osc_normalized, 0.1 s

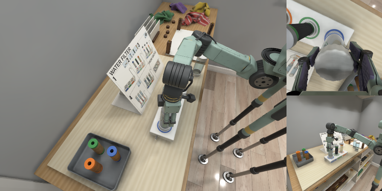R 470 473 155, 0 0 -100, -66 75 0, 69. Base. Camera 361 744 685, 39 -44 -81, -77 -64 -2

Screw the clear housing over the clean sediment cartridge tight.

[0.000, 0.002, -0.002, -0.002, 0.002, 0.062, 0.20, 0.000, 0.000, 0.000]
